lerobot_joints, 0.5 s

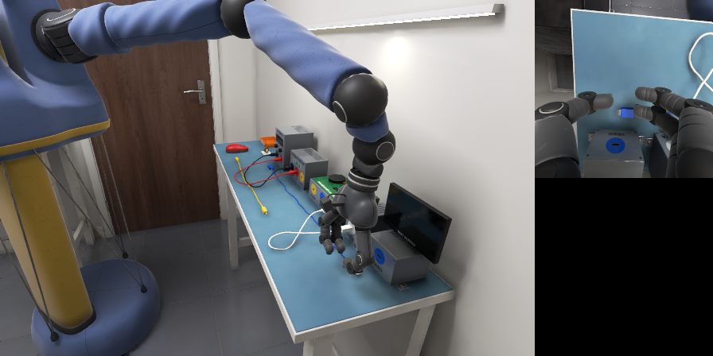R joints 115 70 103 56 63 35 88, 57 -1147 55, -11 10 -99, 65 76 1, 30, tips 0 -27 159, 15 26 160, -15 26 160. Torso joints 721. Base. Camera -471 -1287 491, 77 48 -42, 53 -85 0
{"j1.pos": 115.4, "j2.pos": 70.2, "j3.pos": 102.6, "j4.pos": 56.1, "j5.pos": 62.5, "j6.pos": 34.8, "j7.pos": 88.2, "grip.pos": 20, "thumb_x.pos": 0.0, "thumb_y.pos": -26.9, "thumb_z.pos": 158.6, "index_x.pos": 15.2, "index_y.pos": 25.7, "index_z.pos": 160.1, "middle_x.pos": -15.2, "middle_y.pos": 25.8, "middle_z.pos": 159.8, "t1.pos": 720.7, "forward.pos": 0.0, "left.pos": 0.0, "turn_left.pos": 0.0}

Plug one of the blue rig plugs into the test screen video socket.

{"j1.pos": 115.3, "j2.pos": 75.8, "j3.pos": 112.3, "j4.pos": 43.1, "j5.pos": 58.6, "j6.pos": 46.6, "j7.pos": 91.9, "grip.pos": 19, "thumb_x.pos": 0.0, "thumb_y.pos": -26.8, "thumb_z.pos": 158.6, "index_x.pos": 15.2, "index_y.pos": 25.1, "index_z.pos": 159.9, "middle_x.pos": -15.2, "middle_y.pos": 25.9, "middle_z.pos": 159.7, "t1.pos": 720.7, "forward.pos": 0.1, "left.pos": 0.0, "turn_left.pos": 0.0}
